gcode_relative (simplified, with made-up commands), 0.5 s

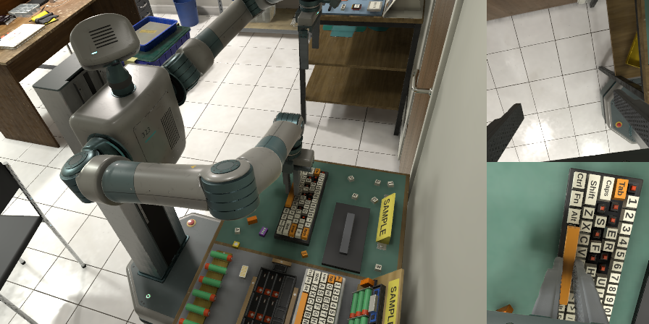R 503 73 52, 0 0 -100, 100 4 0, 15. L 443 506 268, 0 0 -100, 0 -100 0, 128. Base. Camera 768 -665 972, -35 62 -70, 92 38 -13

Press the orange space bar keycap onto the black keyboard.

T1 G91 G1 X-0.1 Y1.2 Z-7.5 A-0.1 B0.1 C0.0 S25.0
